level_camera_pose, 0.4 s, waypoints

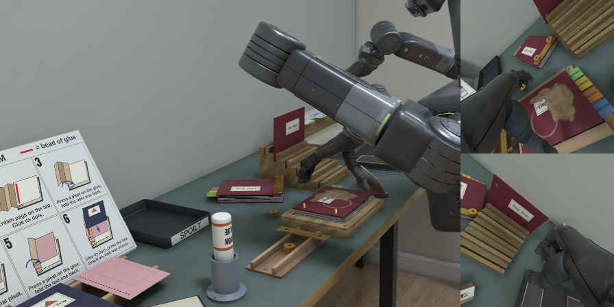R 309 303 1506, 0 100 0, -82 0 58, 20, tips 15 22 124, 15 71 125, 6 43 74, -10 40 66, -22 39 60. L 219 418 1199, 0 100 0, 81 0 -58, 96, tips 15 26 114, 21 -121 115, 4 -121 116, -12 -121 113, -29 -117 92. Base. Camera 495, -2 26 96, 100 6 0
R577576626500600500418500558020t500500500i500500500m500500500r500500500l500500500 L555604550500600500581500442096t500500500i500500500m500500500r500500500l500500500 B500500500

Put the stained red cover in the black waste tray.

Ri500499500r500501500 L555605550500600500581500442096
